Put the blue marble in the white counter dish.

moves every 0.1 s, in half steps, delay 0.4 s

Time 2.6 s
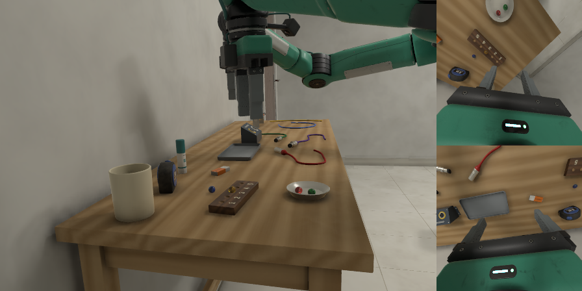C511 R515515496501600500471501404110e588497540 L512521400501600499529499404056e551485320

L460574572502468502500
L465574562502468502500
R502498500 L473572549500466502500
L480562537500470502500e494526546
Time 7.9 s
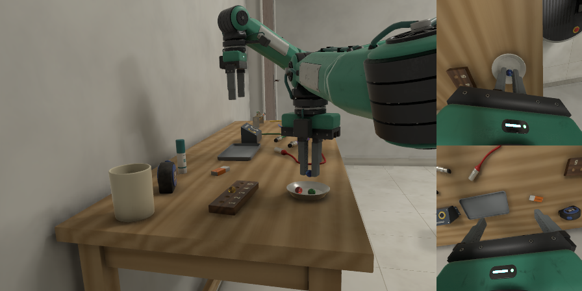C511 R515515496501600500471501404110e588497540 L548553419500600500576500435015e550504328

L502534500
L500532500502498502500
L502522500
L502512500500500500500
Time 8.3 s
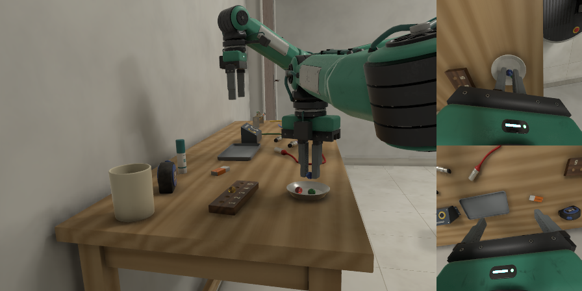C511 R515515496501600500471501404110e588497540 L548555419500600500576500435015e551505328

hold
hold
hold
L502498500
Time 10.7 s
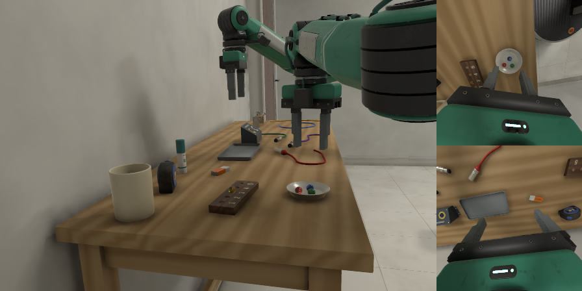C511 R515515496501600500471501404110e588497540 L548535419500600501576500435055e548496328

L502498500
hold
hold
hold
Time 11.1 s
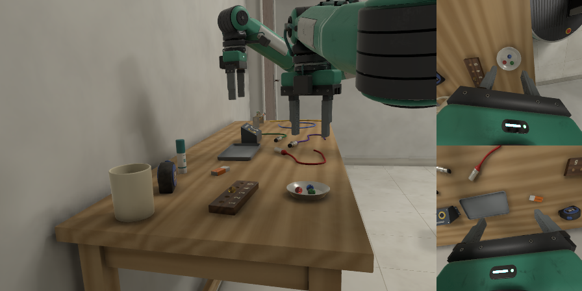C511 R515515496501600500471501404110e588497540 L548532419500600501576500436055e548495329

hold
hold
hold
hold
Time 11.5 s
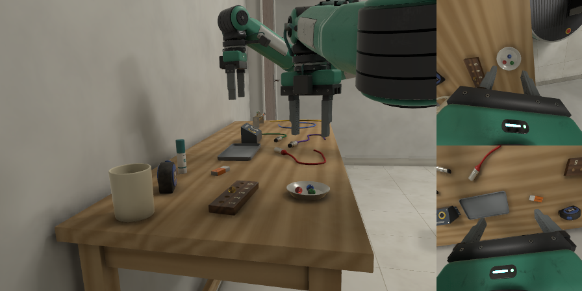C511 R515515496501600500471501404110e588497540 L548532419500600501576500436055e548495329

hold
hold
hold
hold
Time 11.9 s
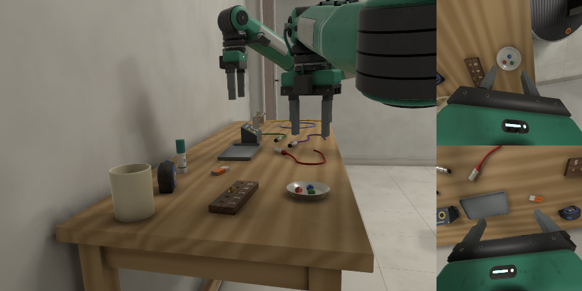C511 R515515496501600500471501404110e588497540 L548532419500600501576500436055e548495329

done
